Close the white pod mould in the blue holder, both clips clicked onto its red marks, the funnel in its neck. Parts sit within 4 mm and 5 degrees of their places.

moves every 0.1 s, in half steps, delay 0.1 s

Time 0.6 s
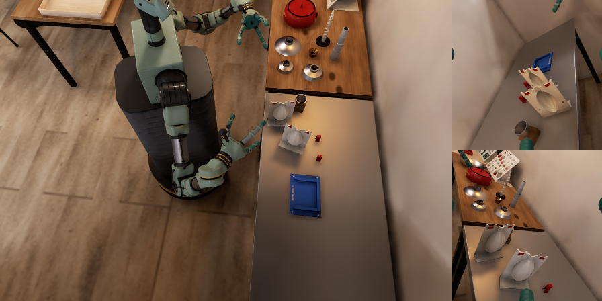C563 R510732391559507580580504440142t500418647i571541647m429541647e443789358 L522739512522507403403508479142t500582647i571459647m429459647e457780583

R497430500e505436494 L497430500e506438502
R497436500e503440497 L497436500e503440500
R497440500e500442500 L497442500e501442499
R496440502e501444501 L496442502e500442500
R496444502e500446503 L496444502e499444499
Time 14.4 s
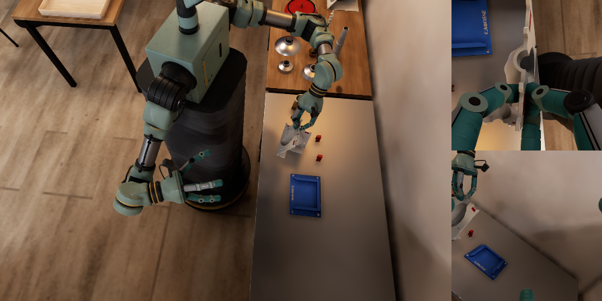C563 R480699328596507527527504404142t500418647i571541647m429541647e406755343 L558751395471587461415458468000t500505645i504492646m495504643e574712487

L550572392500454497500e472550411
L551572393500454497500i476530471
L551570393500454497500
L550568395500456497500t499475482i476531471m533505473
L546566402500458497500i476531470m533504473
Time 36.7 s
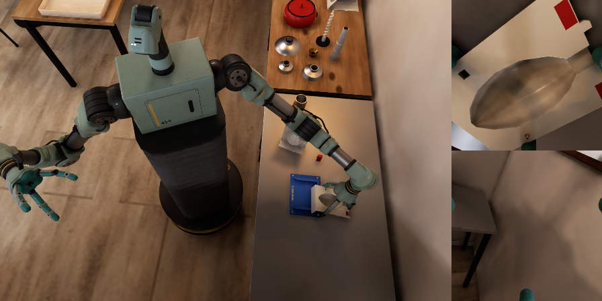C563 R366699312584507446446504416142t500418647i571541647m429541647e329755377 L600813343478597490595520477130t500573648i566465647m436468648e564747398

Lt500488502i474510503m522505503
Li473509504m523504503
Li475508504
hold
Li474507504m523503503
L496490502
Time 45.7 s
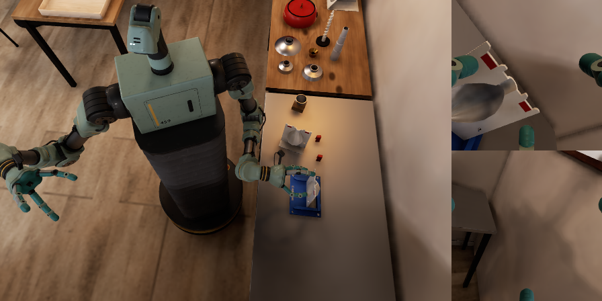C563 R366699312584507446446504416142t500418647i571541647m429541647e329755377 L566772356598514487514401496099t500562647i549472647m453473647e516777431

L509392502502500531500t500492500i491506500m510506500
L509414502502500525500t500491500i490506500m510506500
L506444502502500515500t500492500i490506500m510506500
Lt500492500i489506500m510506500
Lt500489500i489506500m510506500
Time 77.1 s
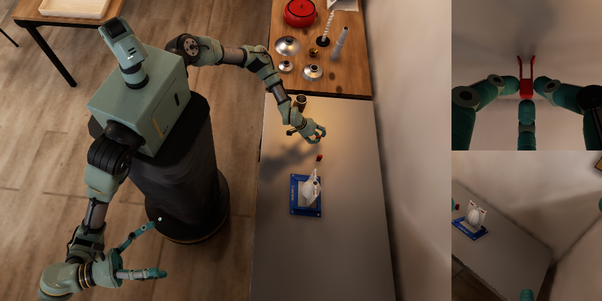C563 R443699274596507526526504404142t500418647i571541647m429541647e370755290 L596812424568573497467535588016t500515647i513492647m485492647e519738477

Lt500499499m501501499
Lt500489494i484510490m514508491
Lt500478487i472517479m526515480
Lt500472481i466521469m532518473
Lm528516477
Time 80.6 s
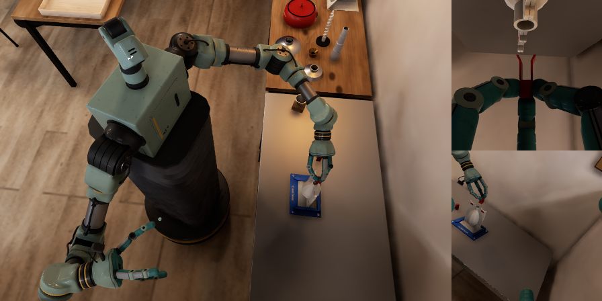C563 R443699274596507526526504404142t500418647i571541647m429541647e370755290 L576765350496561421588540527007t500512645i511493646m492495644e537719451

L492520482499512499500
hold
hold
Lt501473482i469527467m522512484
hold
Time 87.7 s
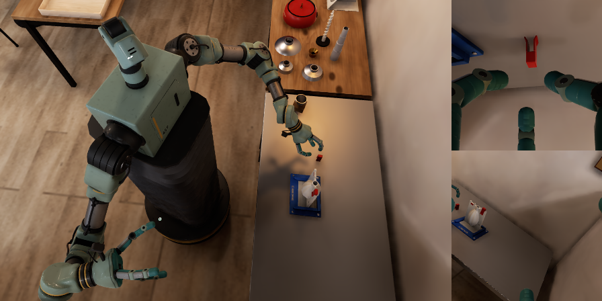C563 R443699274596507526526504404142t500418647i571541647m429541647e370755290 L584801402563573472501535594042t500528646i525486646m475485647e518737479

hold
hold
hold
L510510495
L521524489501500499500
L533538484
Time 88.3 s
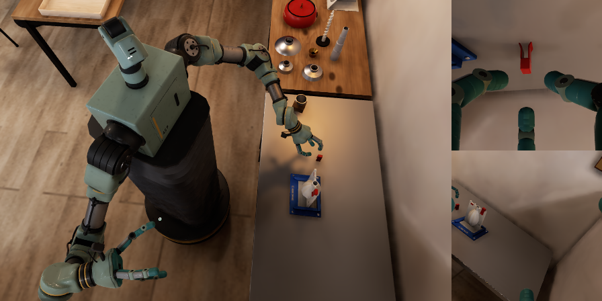C563 R443699274596507526526504404142t500418647i571541647m429541647e370755290 L586803402563573473500535594042t500528646i525486646m475485647e519738478

L537542482
L537542485
L533538487
L522526493
hold
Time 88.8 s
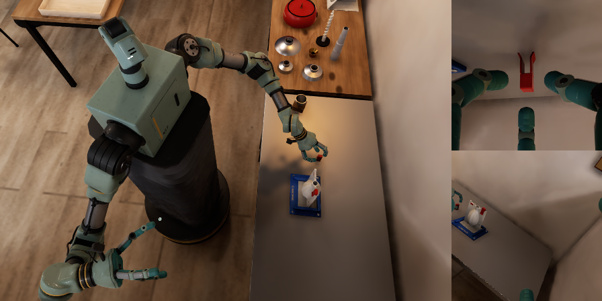C563 R443699274596507526526504404142t500418647i571541647m429541647e370755290 L593812398563573473500534594042t500528646i525486646m475485647e520742469

hold
hold
hold
L500498500501500501500t500495500i496502500m505503500
L500500500500500503500
Lt500495500
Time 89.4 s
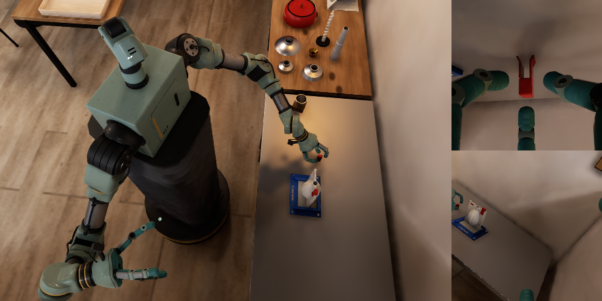C563 R443699274596507526526504404142t500418647i571541647m429541647e370755290 L593812398563573474500534594035t500525646i523487646m478487647e520742468

Lt500495500i496502500m505503499
Lt500496500i496502500m505503499
Lt500495500i496502500m504503500
Lt500495500i496502500m504503500
Lt500495500i496502500m503502500
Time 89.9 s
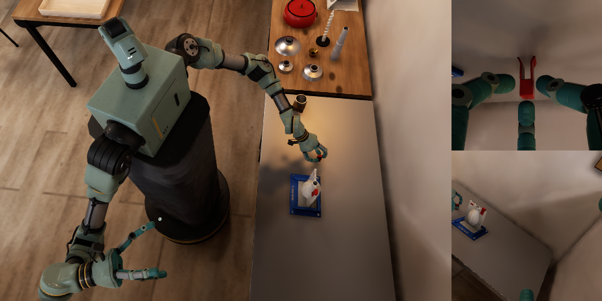C563 R443699274596507526526504404142t500418647i571541647m429541647e370755290 L593812398562574473500534594021t500517646i518490646m484491647e521742468

Lt500495500i496502500m504502500
Lt500495500i496503500m502501500
Lt500499500i496503500m499500500
Lt500495497i494504497m507504496
Lt500485491i482511488m520512487
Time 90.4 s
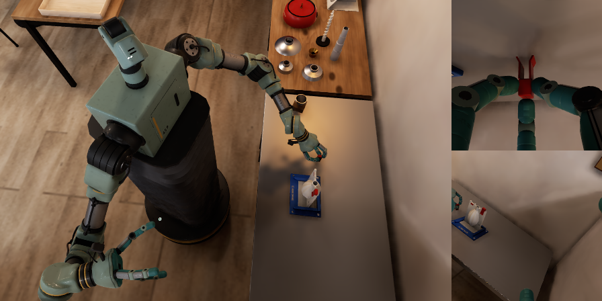C563 R443699274596507526526504404142t500418647i571541647m429541647e370755290 L593812398562574473500534594013t500513646i513492646m487493646e521742468

Lt500479487i476514482m526515481
L499498501i477514483m522513485
L499494501t500481489i479514484m519512487
L499474501
L497448500500502500500i479515485
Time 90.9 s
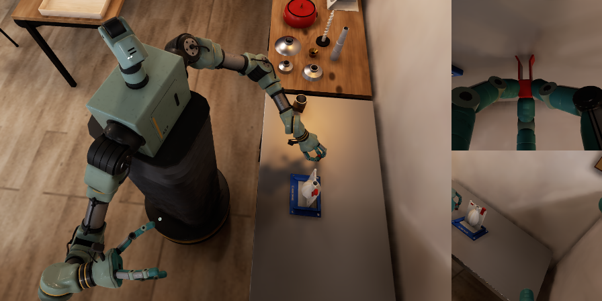C563 R443699274596507526526504404142t500418647i571541647m429541647e370755290 L593811398562574473500534594008t500512645i511492645m491494644e521741468

L497422495499510499500
L491408486497518497500
L486396477497530497500
L482390469494540498500
L482386463494546498500i480516485
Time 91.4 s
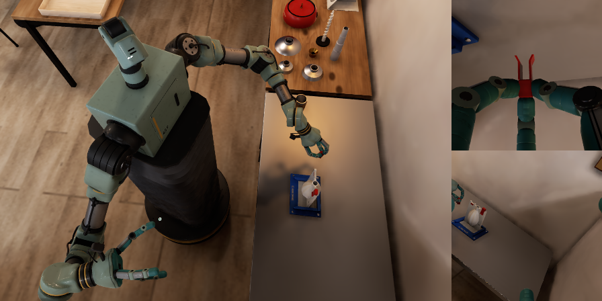C563 R443699274596507526526504404142t500418647i571541647m429541647e370755290 L591792394558572462516535592008t500512645i511492645m491494644e524732475

L482386463493548496500t500478486i477518481m521514484e527418529
L481386462493548496500t500475484i474519478m523516481
L479388463493548496500t500473482i471520474m526517478
L481398462493548499500
L481412462493548499500i471521475
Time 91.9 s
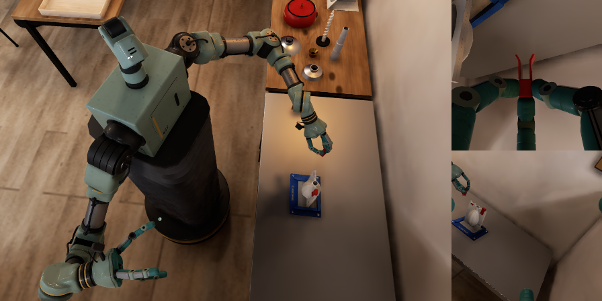C563 R443699274596507526526504404142t500418647i571541647m429541647e370755290 L588772386546569444543538582007t500512645i511493645m492495644e529716480

L481430462494550498500t500475484i474519478m522515482
L481446462494550498500t500480489i480517485m516512489
L481464462493550496500m515512489
L480480459493548496500t500480488
L480496459493548496500
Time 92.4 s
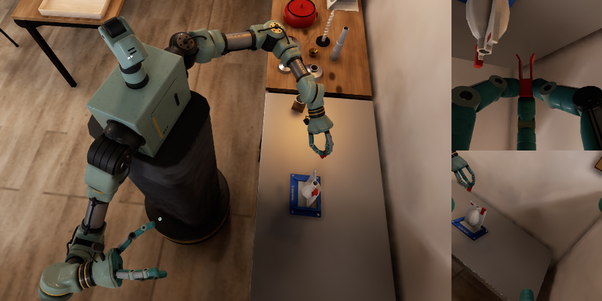C563 R443699274596507526526504404142t500418647i571541647m429541647e370755290 L584762378525566429568541562008t500512646i512493645m492495644e532710478

L480504459493548496500
L480510459493550496500
L479512460493550496500
L481512462493546496500
L482512466493542496500
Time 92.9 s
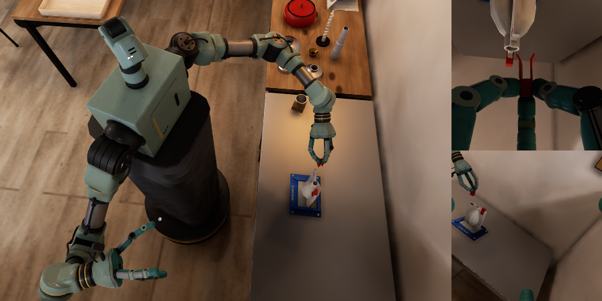C563 R443699274596507526526504404142t500418647i571541647m429541647e370755290 L580764369502562422585541534008t500512646i512493645m492495644e533717469

L486520474494532498500t501479487i480517484m514512489
L489526482496522499500
L491524492
hold
hold
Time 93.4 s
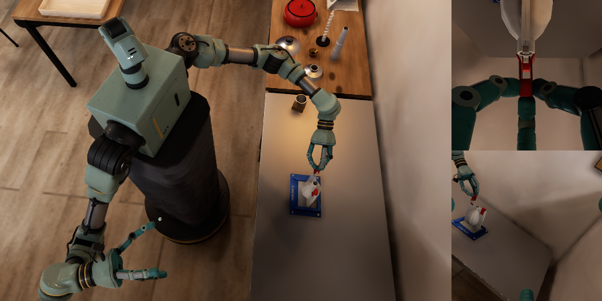C563 R443699274596507526526504404142t500418647i571541647m429541647e370755290 L578769365490560421589541520008t500512646i512493645m492495644e534722461

Lt501478486i480518484m513511490
hold
hold
L499498501499504499500
L500500500497506497500
L500500500494508498500
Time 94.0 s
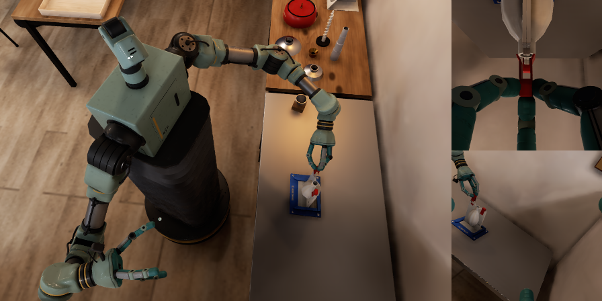C563 R443699274596507526526504404142t500418647i571541647m429541647e370755290 L577769365489560420590541518008t500512646i512493645m492495644e534722461

L500502500494508498500t501478486m512511491
L499508501494508498500
L499518501496506499500t501477486
L497526503
L499532501
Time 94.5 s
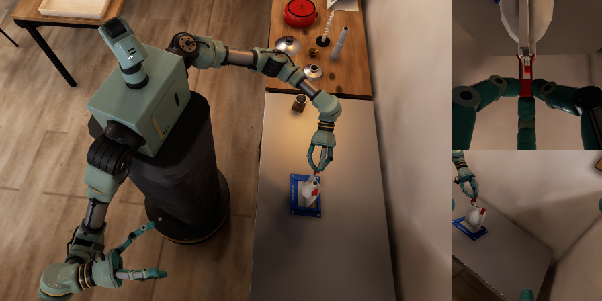C563 R443699274596507526526504404142t500418647i571541647m429541647e370755290 L578771365486557419591540513008t500512646i512493645m492495644e533725458

L497536503t501477485m511511492
L497536503
L497530503e500510484
L499526501
L499522501
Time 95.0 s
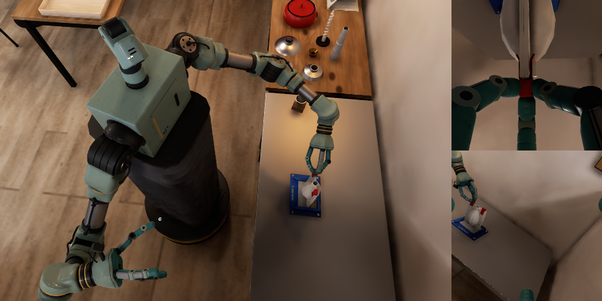C563 R443699274596507526526504404142t500418647i571541647m429541647e370755290 L577778365486557419591540512008t500512646i512493645m492495645e532728456

L500520503t501477485i481519483m511511492
L497520503t501475483i478521480m515513489
Lt501472481i475523477m518515486
L496510504t501470478i473525474m522517483
L497502503t501472479i473525473
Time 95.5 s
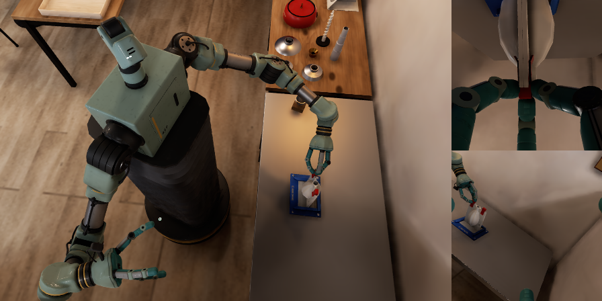C563 R443699274596507527526504404142t500418647i571541647m429541647e370755290 L578779365486556418591540512007t500511645i511492645m491494645e532729455

L497500503t501473480m521517483
Lt501473481
hold
Lt501473481m520516484
hold
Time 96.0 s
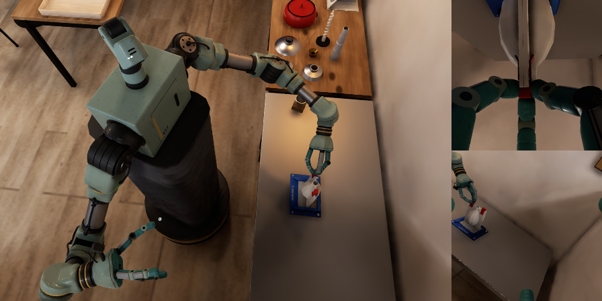C563 R443699274596507526526504404142t500418647i571541647m429541647e370755290 L578779365486557419591540512007t500511645i511492645m492495644e532728455

Lt501473480i473525473
Lt501485492i484513489m510508493
Lt500499500i499500500m501500500
Lt500501500i501499500m499499500
L497502503t500502500i502499500m498499500
Lt500503499i503500499m497499499
Lt500509500i508497500m491496500
Lt500515500i514494501m485492501
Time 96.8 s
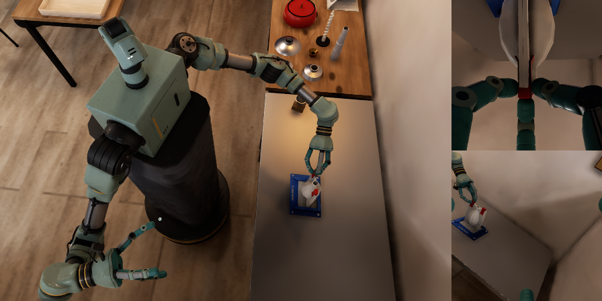C563 R443699274596507526526504404142t500418647i571541647m429541647e370755290 L578779365486557419591540512015t500515645i514490645m489492644e532728455

Lt500512501i510495502m483492502
Li505498501m492496502
Lm498499501
L499488513
L503476532
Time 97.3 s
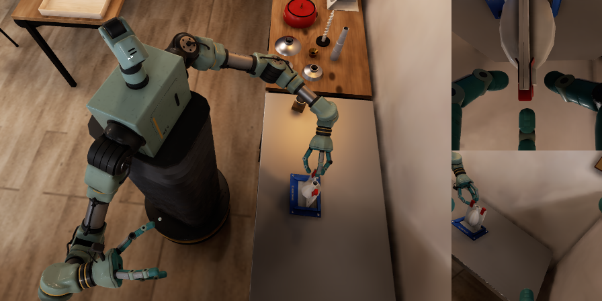C563 R443699274596507526526504404142t500418647i571541647m429541647e370755290 L578779365486557419591540512042t500529646i525485646m474485647e532728456

L506462553501500499500t500509500i508496500m493496500
L507454570503500497500t500518500i515491500m485491500
L504462586511496494500t500519500i517490500m484490500
L498480602525492484500
L490500617538486475500e481444609
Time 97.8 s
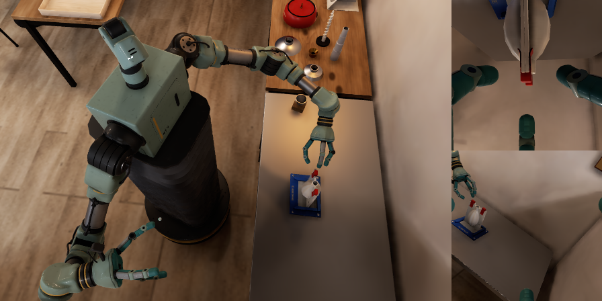C563 R443699274596507527526504404142t500418647i571541647m429541647e370755290 L579773379489562422592536516079t500548646i541476647m460476647e531723468

L484514627546482469500i502499500e475436614
L480520632552480466500
L479524633553480464500
L480526634554480463500
L480526634554478463500
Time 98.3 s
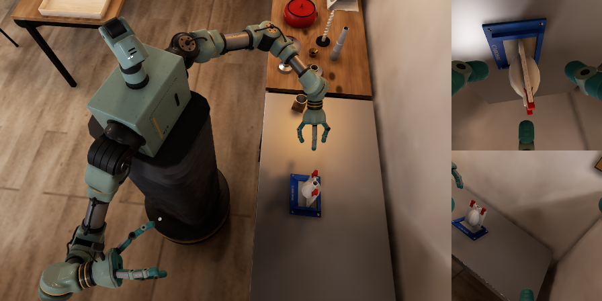C563 R443699274596507527526504404142t500418647i571541647m429541647e370755290 L577777402512582444594509534083t500549646i543475646m458475647e525711490

L483526634556478464500
L484524633554478463500
L484526633554478463500
L483528634554478463500
L484528633554478463500
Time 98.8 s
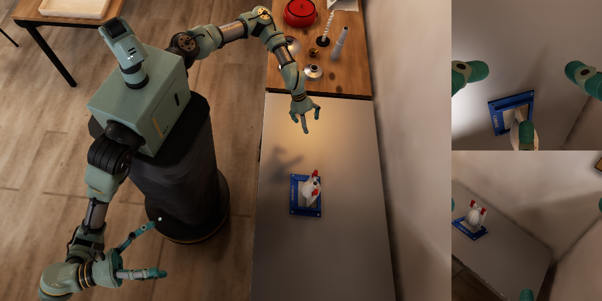C563 R443699274596507526526504404142t500418647i571541647m429541647e370755290 L575783430540590481585471544083t500549646i543475646m458475647e518708500

L484528633557478462500
L484528630554478463500
L484526627553480464500
L484524614548482467500
L486520597541484472500
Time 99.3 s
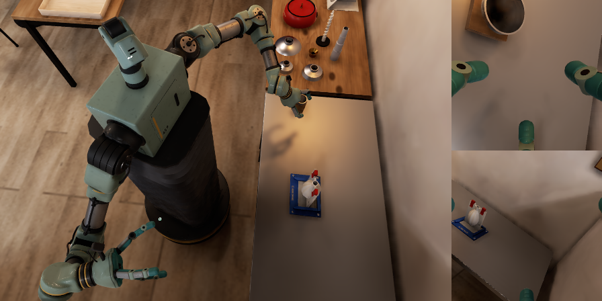C563 R443699274596507526526504404142t500418647i571541647m429541647e370755290 L572790460563574523565434536083t500549646i543475646m458475647e513712504

L490514569531488480500
L494508540
hold
hold
hold
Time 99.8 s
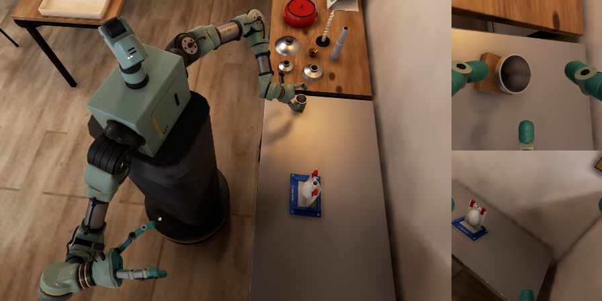C563 R443699274596507526526504404142t500418647i571541647m429541647e370755290 L571792469567564536557424530083t500549646i543475646m458475647e513715503

hold
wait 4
L510512506499500499500
L523524513
L534536519499498499500
L540538522
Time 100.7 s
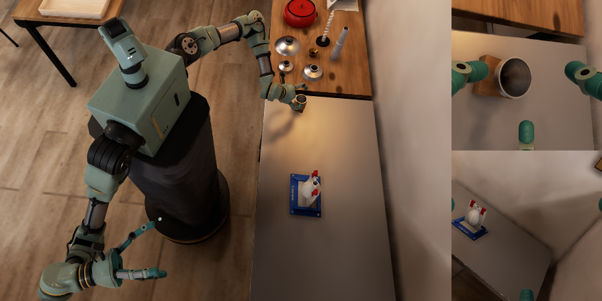C563 R443699274596507526526504404142t500418647i571541647m429541647e370755290 L574795470568564536557423530083t500549646i543475646m458475647e513716502

L538536523
L535532520
L522522514
L512512508
hold
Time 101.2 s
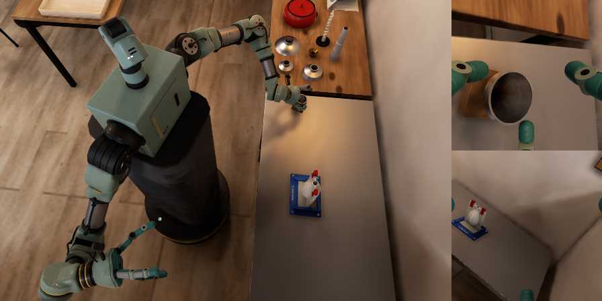C563 R443699274596507526526504404142t500418647i571541647m429541647e370755290 L581801474567564536557423531083t500549646i543475646m458475647e514719500

hold
hold
L499496501500502500500t500496500i496502500m503502500
L500496503t500488500i490506500m510506500
Lt500488500i490506500m510506500
Lt500488500i490506500m510506500
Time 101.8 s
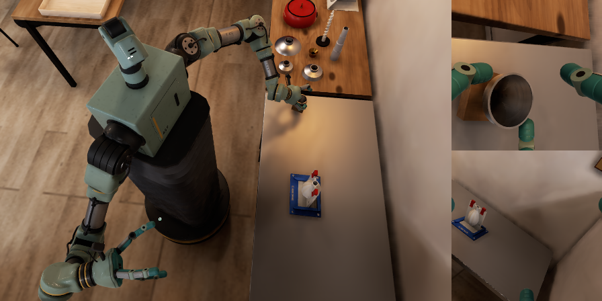C563 R443699274596507526526504404142t500418647i571541647m429541647e370755290 L581801474568564536557424530065t500540646i535480647m465479647e514719500

Lt500496499i494503499m505503499
Lt500489497i484509495m516509495
Lt500481492i471516487m529516487
Lt500478491i466518483m534518483
Lt500488495i470512487m530512487
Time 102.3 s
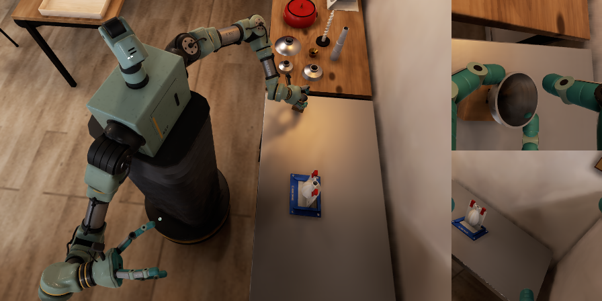C563 R443699274596507526526504404142t500418647i571541647m429541647e370755290 L581801474568564536557424530038t500515638i532493644m467493644e514719500

Lt500515507i499496502m501496502
Li499492503m502492503
Li499491503m503491502
Li496493501m505494501
L499494501i494494500m507494500
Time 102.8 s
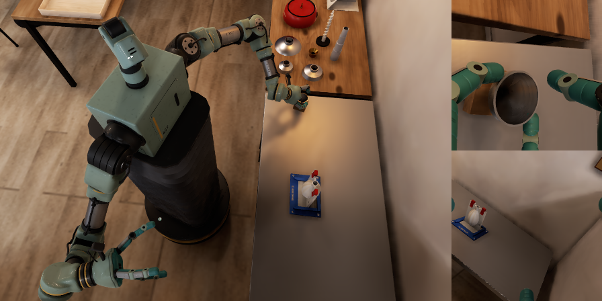C563 R443699274596507526526504404142t500418647i571541647m429541647e370755290 L581801474568564536557423530055t500532646i534484648m466484648e514719500

L499472499t500501500i492494499m508494499
L498448496i492496499m509496498e499472513
L497424479499504499500i491499498m510499498e501464514
L498414460500506500500i490502498e506464508
L496408435500510500500i489503497m511503497
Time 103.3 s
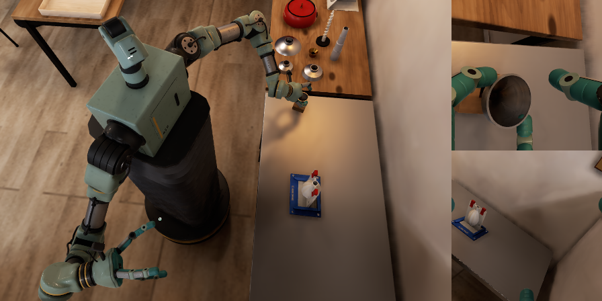C563 R443699274596507526526504404142t500418647i571541647m429541647e370755290 L581790470568564534557423529059t500533646i533478648m467478648e514714503

L496404414500512500500i488504497m512504497
L495404400500514500500i488505497m513505497
L495408391500516500500i487505497m513505497
L494416386500518500500i486506497m514505496
L495424381501518499500i485506496m515505496
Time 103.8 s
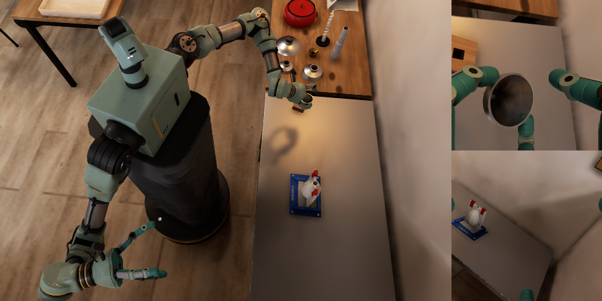C563 R443699274596507526526504404142t500418647i571541647m429541647e370755290 L580772450572565527560424523056t500533646i533481647m467481647e519711499

L495434376501518499500m515505496
L495444370500518500500i484505496m516505496e553504424
L493450369500520500500i483504496
L495452367500520500500m517504495
L495454367500520500500i482504495m518504495
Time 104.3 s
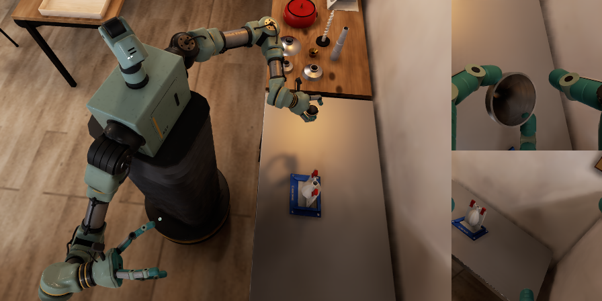C563 R443699274596507526526504404142t500418647i571541647m429541647e370755290 L580762423575564517563423515055t500533646i532483647m467484647e528712484

L495454367499520499500i481504495m519504495
L495456367499520499500m520503495
L495456367499520499500i480504494
L493456366500520500500i479504494m521503494
L493458366500520500500
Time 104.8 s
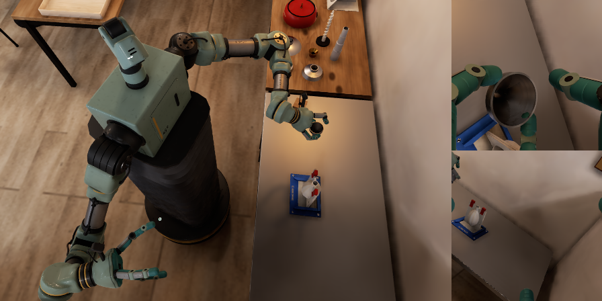C563 R443699274596507526526504404142t500418647i571541647m429541647e370755290 L579754399576564508564423507055t500533646i532483647m468484647e536712464

L493464366500520500500i478504494m522503494
L494476364500520500500m523503493
L494492364500520500500i477504493
L495508367499522499500i476504493m524503493
L494520374499520499500m525503493
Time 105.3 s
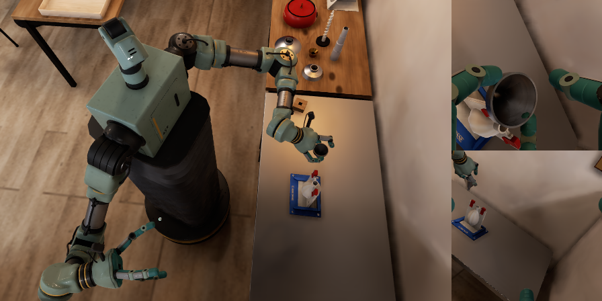C563 R443699274596507526526504404142t500418647i571541647m429541647e370755290 L578751368577564497564423497055t500533646i532483647m468484647e539712442

L494530388499518499500i475504493
L495534415500514500500m526503492
L497536446i474504492
L497528473i473504492m527503492
Lm528503491
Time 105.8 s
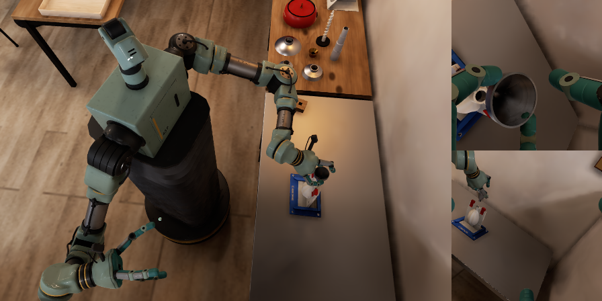C563 R443699274596507526526504404142t500418647i571541647m429541647e370755290 L577758354576564491564423492054t500533646i532483647m468483647e538716429

L497504500499502499500i472504491
Lm529503491
Li471504491
Lm530503490
Li470505490
L500500503500500503500i469505490m531504490
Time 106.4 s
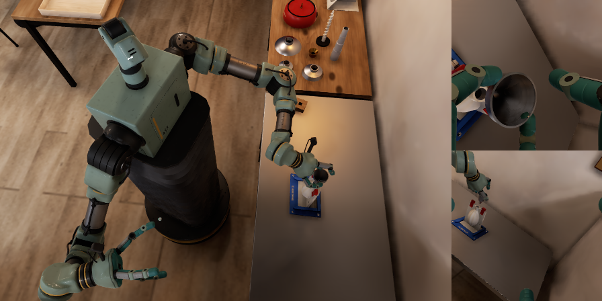C563 R443699274596507526526504404142t500418647i571541647m429541647e370755290 L577759353576564490563423492055t500533646i532483647m468483647e537716429

L499502504499500507500m531504489
L500506506499500510500i468505489
L500508506499500513500m532505489
L499512504499500510500i467505488
L499518504499500507500m533505488
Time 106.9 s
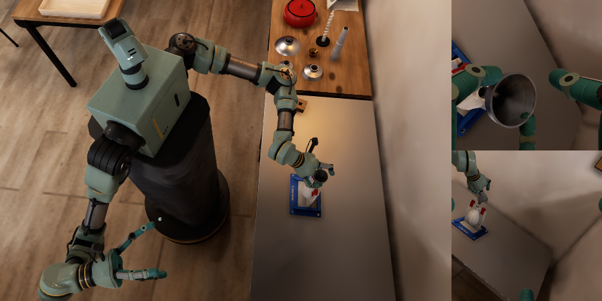C563 R443699274596507526526504404142t500418647i571541647m429541647e370755290 L577760354572568490568427492055t500533646i532483647m468483647e538716430

L497524503i466505488
L497528503m534505487
L499522501i465505487
Lm535505487
Li464505486
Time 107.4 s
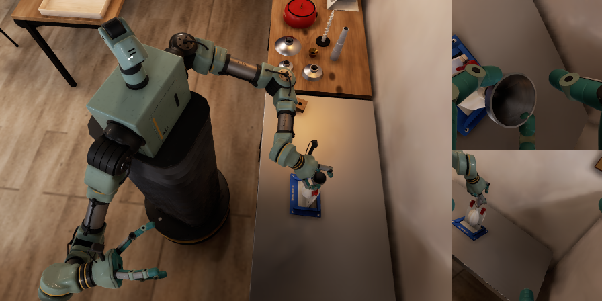C563 R443699274596507526526504404142t500418647i571541647m429541647e370755290 L577765354571569490569428492055t500533646i532483647m468483647e537718430

Lm536506486
Li463506486
Lm537506485
Li462506485
Lm538506485
L499496504i462506484
Li461506484m539507484
L498496506
Li460507483
L499496504m540507483
hold
Li459507482m541507482
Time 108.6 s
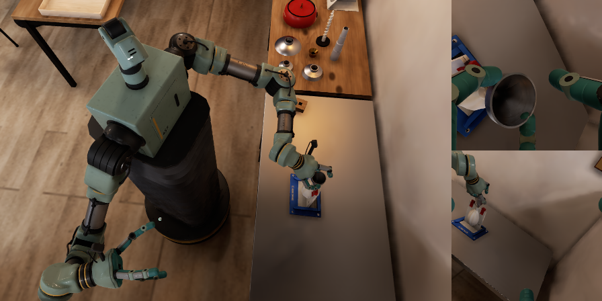C563 R443699274596507526526504404142t500418647i571541647m429541647e370755290 L577765354571569490569428492054t500533646i532483647m468483647e537718430

L499498501
L499504501
L499512501501500501500i458507481
L499518501m542507481
L499518501
L499512501
Lt500506500i462504483m538504483
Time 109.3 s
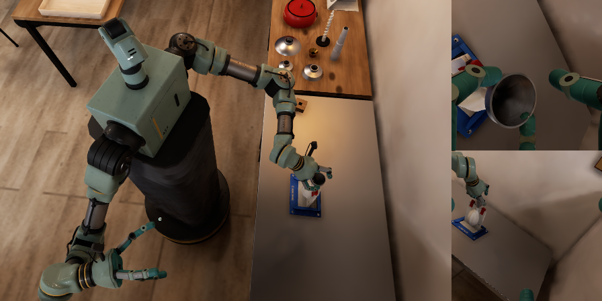C563 R443699274596507526526504404142t500418647i571541647m429541647e370755290 L577769354571570491570429492054t500533646i532483647m468483647e536720429

Lt500515500i469499487m531499487
Lt500515500i472497488m528497488
Li474497489m526497489
Li476498491m524497491
Li478498492m523498492
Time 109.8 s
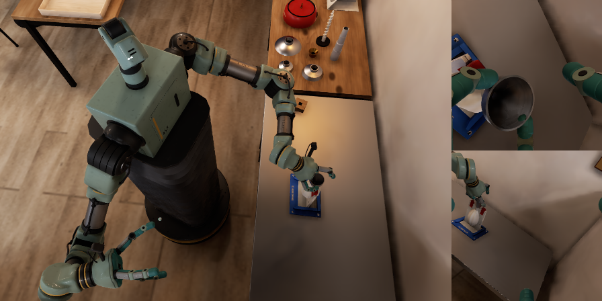C563 R443699274596507526526504404142t500418647i571541647m429541647e370755290 L577769354571570491569428492069t500549646i532477645m468478645e536720429

Li479498494m521498494
Li481498495m519498495
Li482498496m518497496
Li484497497m516497496
Li486497498m514497497
Li487496498m513496498
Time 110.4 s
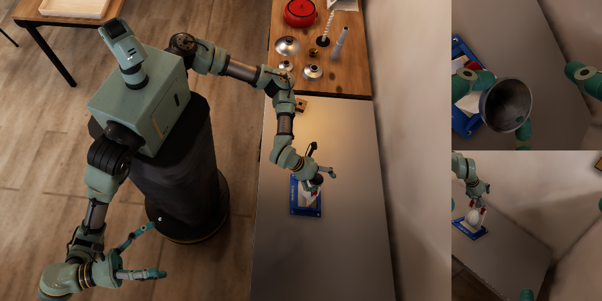C563 R443699274596507526526504404142t500418647i571541647m429541647e370755290 L578768354571570491569428492071t500549646i532475645m467476645e536720429

Li489496499m511496499
L497502503500500500500i490496499m509496499
Li493498500m508496499
Li495500500m507497499
L497500503i496501500m505497500
